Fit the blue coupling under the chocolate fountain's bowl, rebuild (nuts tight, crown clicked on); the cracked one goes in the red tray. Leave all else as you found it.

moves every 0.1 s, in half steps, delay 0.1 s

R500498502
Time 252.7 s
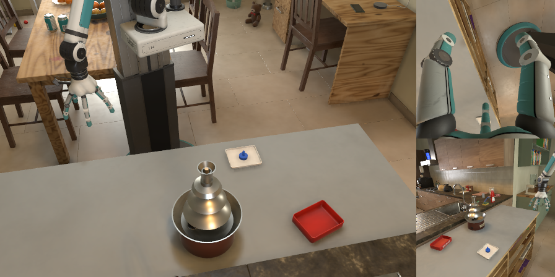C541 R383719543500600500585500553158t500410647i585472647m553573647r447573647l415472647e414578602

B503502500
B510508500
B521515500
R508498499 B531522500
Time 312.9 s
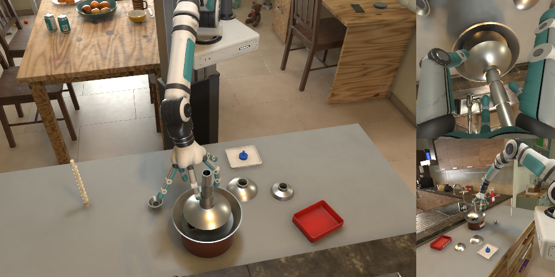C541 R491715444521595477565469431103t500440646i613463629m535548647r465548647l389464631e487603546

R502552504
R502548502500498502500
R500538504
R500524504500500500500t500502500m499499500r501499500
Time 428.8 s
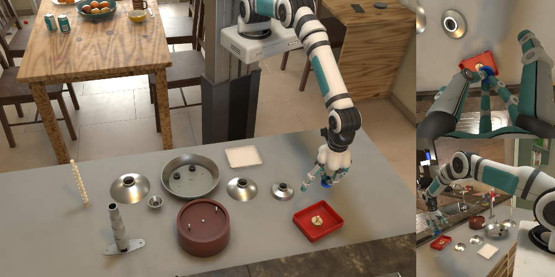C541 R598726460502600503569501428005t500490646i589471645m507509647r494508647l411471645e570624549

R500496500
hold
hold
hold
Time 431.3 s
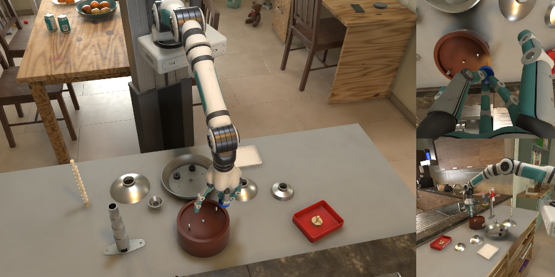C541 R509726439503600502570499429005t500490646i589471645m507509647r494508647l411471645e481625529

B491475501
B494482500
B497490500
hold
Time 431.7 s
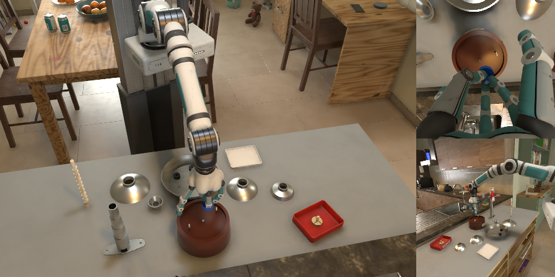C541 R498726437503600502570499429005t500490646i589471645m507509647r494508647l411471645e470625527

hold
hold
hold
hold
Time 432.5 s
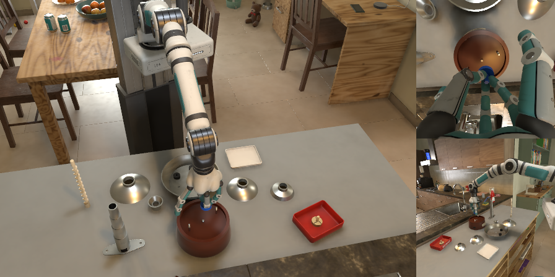C541 R497726436503600502570499429005t500490646i589471645m507509647r494508647l411471645e469625526

R482552499
R484564499500502500500
R494558500
R498546502
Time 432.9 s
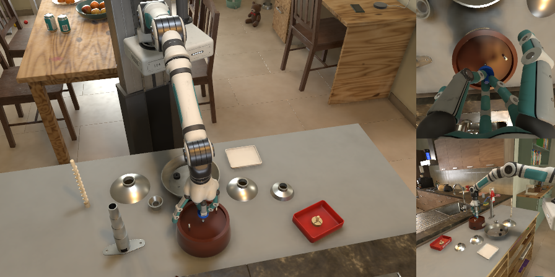C541 R495736436503600502569500428005t500490646i589471645m507509647r494508647l411471645e468630525

R498532504
R498514502
hold
hold
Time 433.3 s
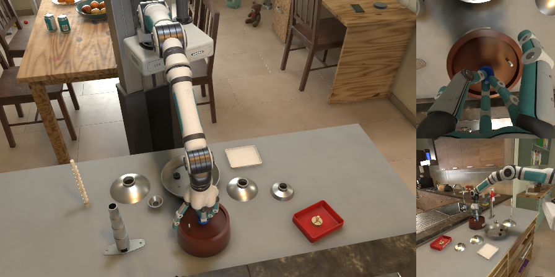C541 R495743436503600502569500428005t500490646i589471645m507509647r494508647l411471645e468635523

R500498502502502498500
R500498502506504498500
R500500502
R500504502
R500508502
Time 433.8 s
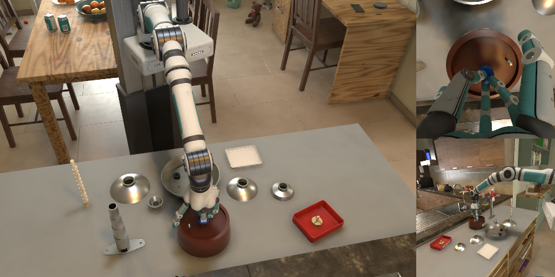C541 R495743436504600505568501426005t500490646i589471645m507509647r494508647l411471645e468638523

R498508502
R498510502
R498510502
hold
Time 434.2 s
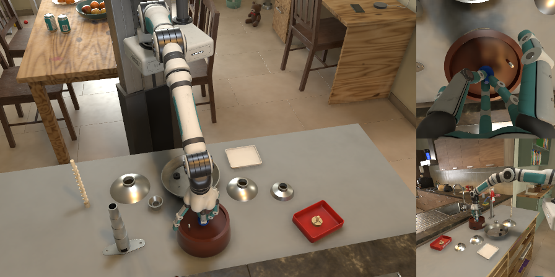C541 R495745436503600505568501427005t500490646i589471645m507509647r494508647l411471645e468640523

Rt501508495m492493494r509495495
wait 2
Rt500504498m496496497r504497497
R500500502t500500501m500499500r500499500
Rt500499500m501500500r499500500
Rm501501500r500501500
Rt500499499
Ri502499499m500501500r499502500l498499499
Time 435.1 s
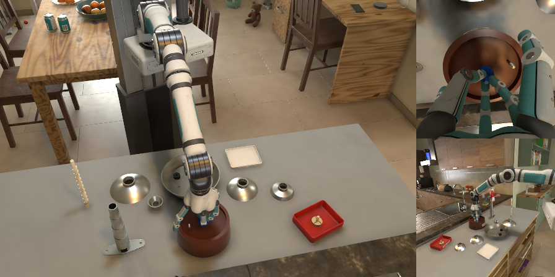C541 R495746436503600505568501427008t500488646i589471645m508510647r493509647l411471645e468640522

Rt500495500i503499499m502504500r497506500l497499499
Rt500493500i512496494m503505500r495508500l487496493
Rt500495501i513496492m502504500r495508500l484495490
Rt500498500i515495490r496507500l485495490
Ri512496491l489496491
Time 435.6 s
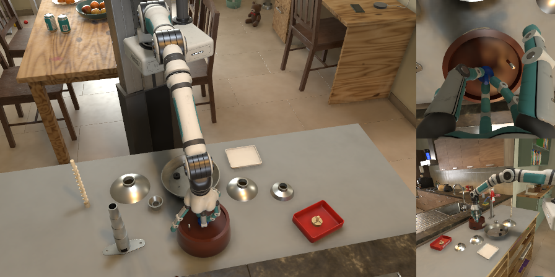C541 R495746436503600505568501427019t500482646i598468640m510514647r490514646l401468640e468640522

Ri510497492r499501501l492497494
Rr501498500
Rr502497500l497499497
Ri502499498r502497500
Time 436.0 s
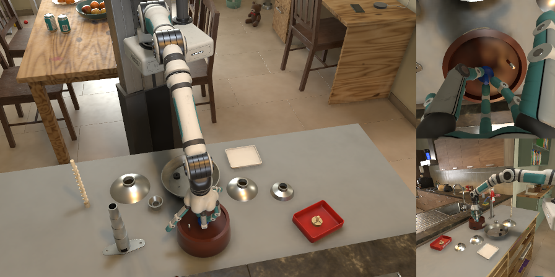C541 R495746436503600505568501427022t500482646i610464632m510514647r488518647l389464631e468640522

R498484504t500497500m502503499r499501500l499500499
R498458504
R505444514496492502500t500498500m501502500r499501500
R513448539492476503500
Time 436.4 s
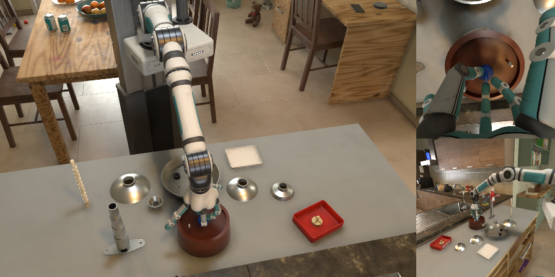C541 R495742436504600505568501427024t500480646i613463629m511516646r488516646l387463629e468637523

R519458560488464505500
R526476576483454507500
R531492593481444511500
R532500603481438515500
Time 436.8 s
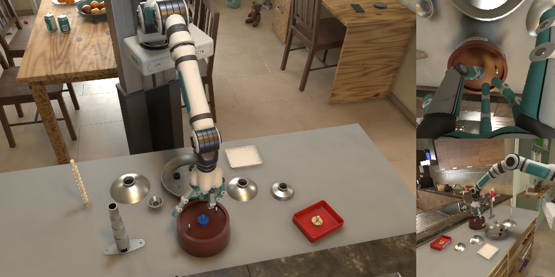C541 R499734447500600495584498446025t500479646i613463629m512517647r488517647l387463629e471616531

R532500607478436518500
R525502610480436523500
R515502612482436525500
R506502603484440525500
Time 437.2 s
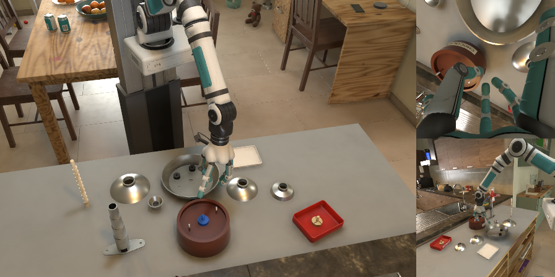C541 R507734469492597478599506491025t500479646i613463629m512517647r488517647l387463629e478599545

R497502592486446525500
R489502585488450527500
R483502587488450531500
R477502588487450533500
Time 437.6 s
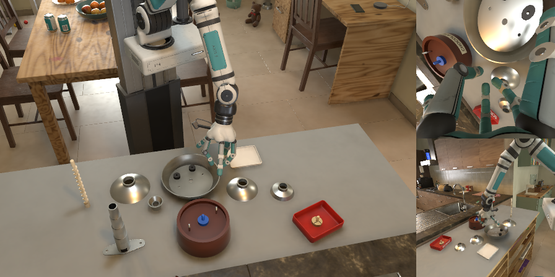C541 R507735490487592463592526531025t500479646i613463629m512517647r488517647l387463629e483591557

R468502594489448535500
R460504599489446539500
R458516599489446541500
R461536591491452541500
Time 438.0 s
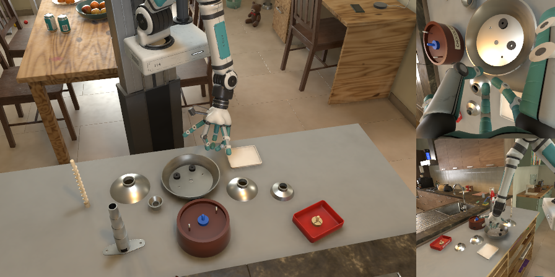C541 R501735510480583449563551559025t500479646i613463629m512517647r488517647l387463629e488587567

R468562570493464534500
R478580546496478524500
R488574523497488512500
R493556508
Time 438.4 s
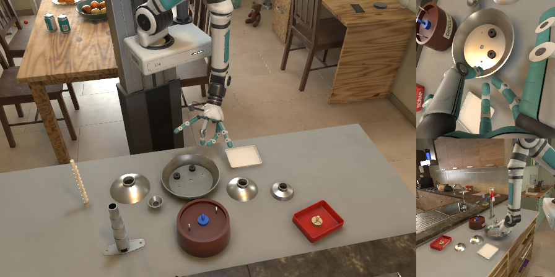C541 R495747526476575438529566569025t500479646i613463629m512517647r488517647l387463629e503599568

R494530504500500500500
hold
hold
R498498500
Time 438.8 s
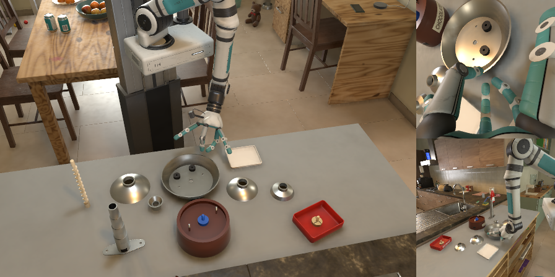C541 R495755527476574437527567569025t500479646i613463629m512517647r488517647l387463629e509607566

hold
hold
hold
R498500498
hold
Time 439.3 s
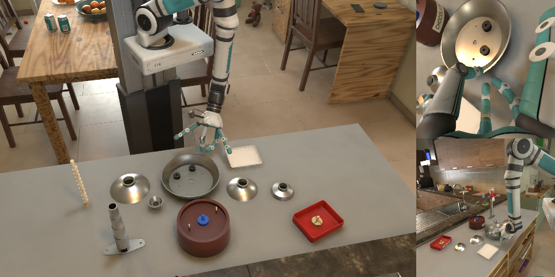C541 R495755526476574437527567569025t500479646i613463629m512517647r488517647l387463629e509607566

R498498500
hold
hold
R489514487
R482530472
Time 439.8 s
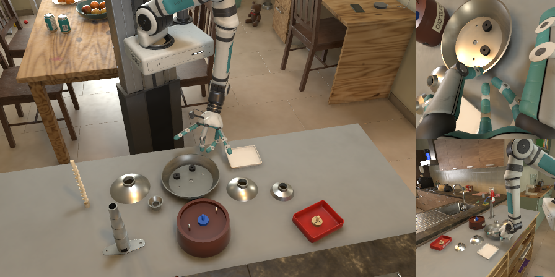C541 R495756526476574437527567569025t500479646i613463629m512517647r488517647l387463629e509607566

R484530471
R489522481
R493510491
hold
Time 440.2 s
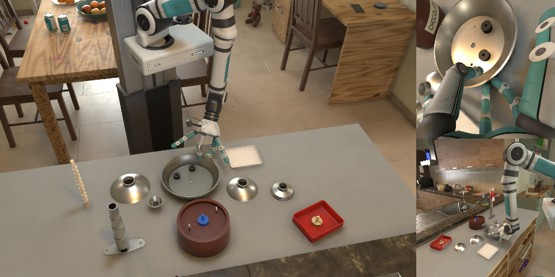C541 R492762521476574438527567569025t500479646i613463629m512517647r488517647l387463629e508613559

hold
Rt500501500m499498500r501499500
Rt500504500m497496500r503496500
Rt500504500m497495500
Rt500504500m497495500r503496500
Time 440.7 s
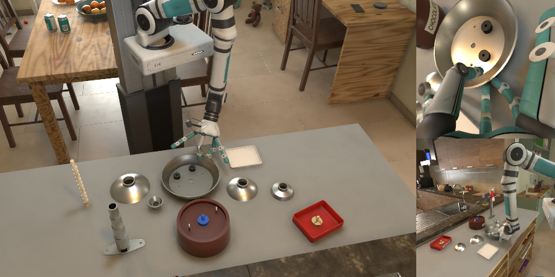C541 R492762521476574437527567569023t500480646i613463629m511516647r489516647l387463629e508613559

Rt500504500m497495500r503496500
Rt500504501m497495500r503496500
Rt500504500m496495499r503495499
Rt500505500m496495499r503495499
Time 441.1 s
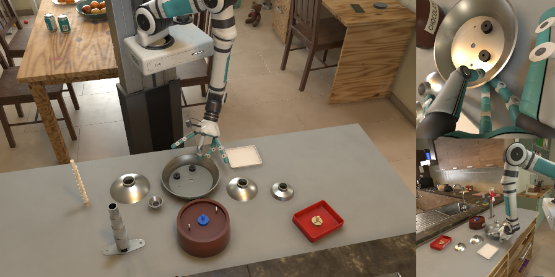C541 R492762521476574437527567569011t500486647i613463629m508510647r492511647l387463629e508613559

Rt500506500m496495502r504495500
Rt500505500m499499499
Rt500500499r505494501
Rt500515490i498501502m488485489r510488490l502501502
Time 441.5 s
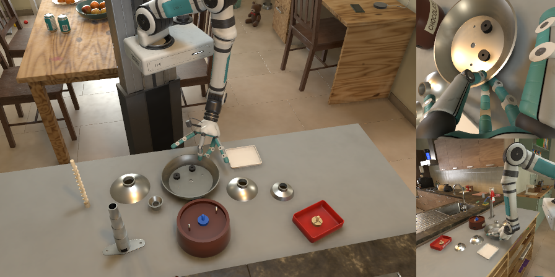C541 R492762521476574437527567569004t500490648i613463629m506508650r493508648l387463629e508613559

Rt500529477i494502505m480475479r517478477l506502505
Rt500538465m475468468r522471464
Ri494502505r522473468l506502505
R498496500i494502505m476470469l506502505
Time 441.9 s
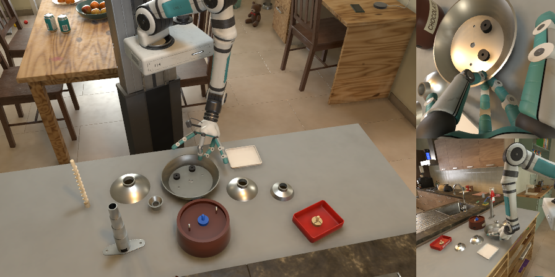C541 R492762521476574438527567569000t500491646i608465633m505504648r494505647l392465633e508613559

R498484500i494502505l506502505
R498472502i494502504l506502504
R498464502i494502504m476469468l506502504
R498462502i494502504l507502504
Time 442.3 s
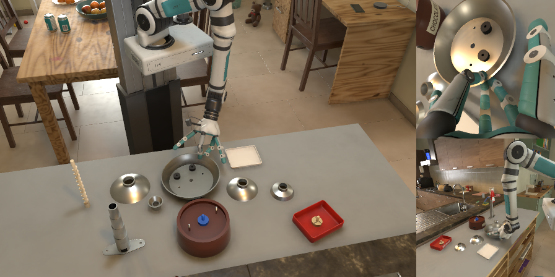C541 R492759521476575438527567570000t500491647i602467638m505504648r494505647l398467638e507610560

R498474500i493502504l507502504
Ri494502504l507502504
Rl507502504
Ri496501502
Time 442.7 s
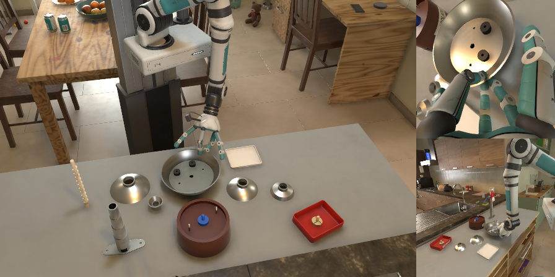C541 R492754521476575438527566570000t500491647i594469643m504504648r494504646l406469642e504606561

R498490500i499501500m477469467
R498460496
R499428488i499501500
R505414468496500502500t500537466i497501501
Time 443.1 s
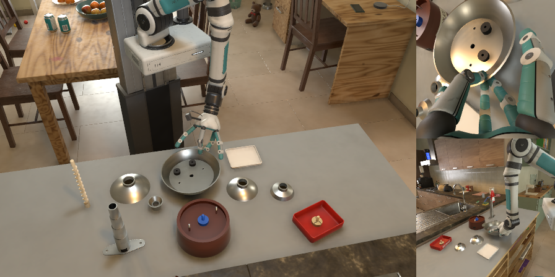C541 R492751520476575438527566570000t500491647i592470644m504504648r494504646l410471645e502602563

R510416447
R516432423498500504500
R519454409498498504500
R522470401
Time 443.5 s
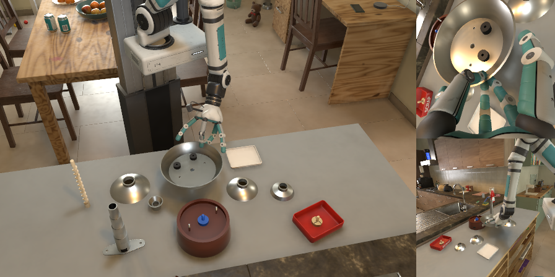C541 R494734509475574438526567569000t500491647i589471645m504504648r494504646l411471645e490589566

R522478399496498502500
R520482399496498504500
R520482399
R522482399496500502500
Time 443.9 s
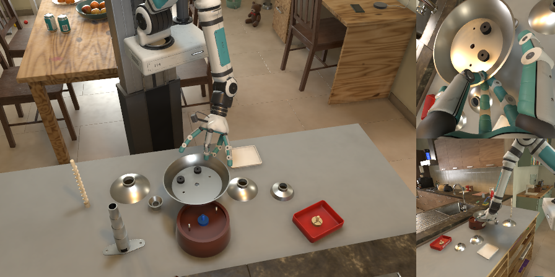C541 R499730487475573437524568569000t500491647i589471645m505504648r494504646l411471645e486591559

R522486401496500502500t499537466m477468466
R516504421
R510522445496498502500
R504530472
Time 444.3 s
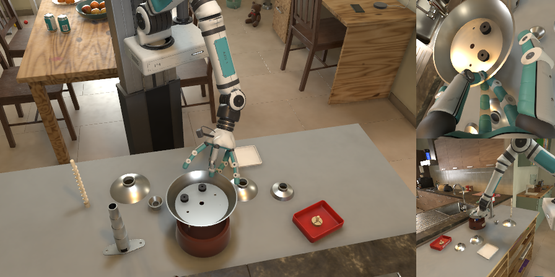C541 R503728466474573437523569569000t500491647i589471645m505504648r494504646l411471645e486598551

R500528494
R498516504
hold
hold
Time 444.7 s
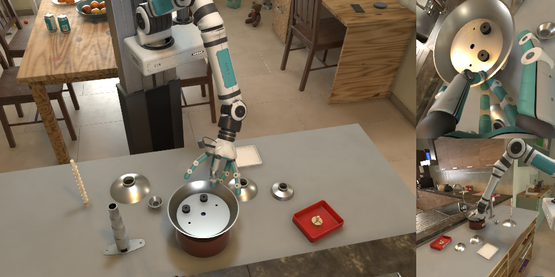C541 R504735462474572436522569569000t500491647i589471645m505504648r494504646l411471645e488604548

Rt499537467
hold
hold
R498496500498502500500t499537467
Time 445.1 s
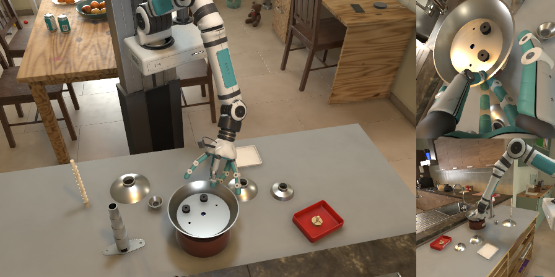C541 R504735462474572436522569569000t500491647i589471645m505504648r494504646l411471645e488604548

Rt499537467m477467465
R498500502498502500500t499537467
R498504502t499537467
R498506502t499537467
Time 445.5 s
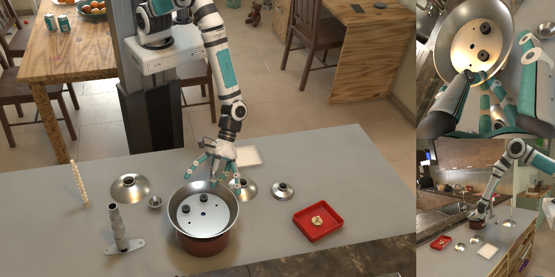C541 R504735462473572436523569568000t500490647i589471645m505503648r495504646l411471645e488604548

R498508502t499537467
R496508502t499537467
R498504500t499537467
R498500500t499537467
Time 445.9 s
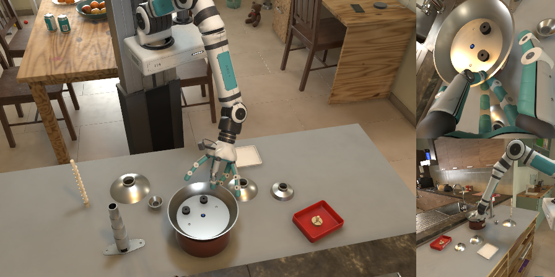C541 R504737462473572436524569568000t500490647i589471645m505503648r495504646l411471645e489605547

Rt498537467
Rt498537467
Rt498537467
R498500502t498537467m478467464
R496506502t498537467
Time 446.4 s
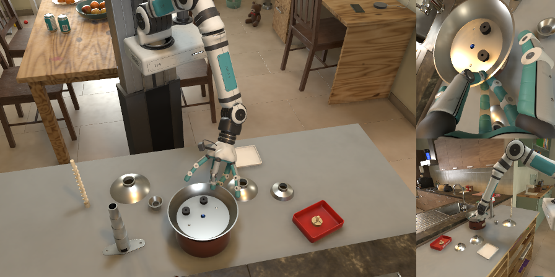C541 R504737462473572436524569568000t500490647i589471645m505503648r495504646l411471645e489606546

R496512502496500500500t498536467
R498514502t498536467
R498510502t498536467
R498504502t498536467
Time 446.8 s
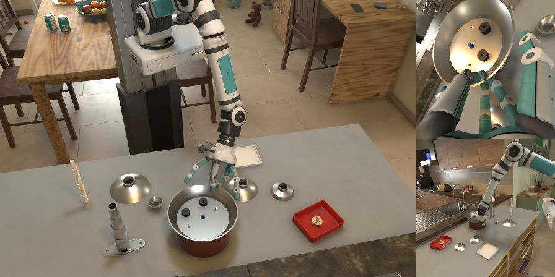C541 R504740462474572435524570568000t500490647i589471645m505503648r495504646l411471645e490608545

Rt498537467r521474470
Rt498537467
Rt498536467
R498498500500500500500t499521486m487481485r512485487
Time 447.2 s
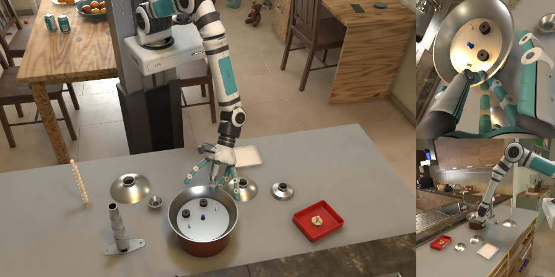C541 R504741462474572435524570568000t500490647i589471645m505503648r495504646l411471645e490608545

Rt500501500m500499500r501500500
Rt500499500m501501499r500501500
Rr500501500
Rt500500499m500501498r500501499
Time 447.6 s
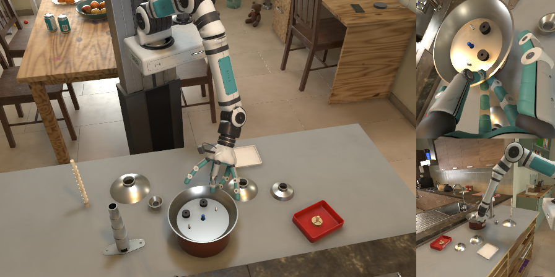C541 R504741462474572436524569568001t500488648i589471645m506504649r494504647l411471645e490608545

Rt500500499m500501499
Rt500496499i502499499m502504499r498504500l498500499
Rt500492498i511496494m504508499r496508500l488496493
Rt500493499i516495491m504508499l487496492
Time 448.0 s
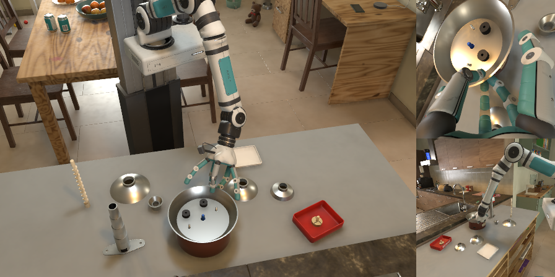C541 R504741462474572435524570568006t500486647i589471645m508506647r493506646l410471645e490609545

Rt500497500m503507500l487496492
Rt500501500i512496491m501504500l488496491
Rt500502500i509497492r500502500l490497492
Ri508497493l492497493
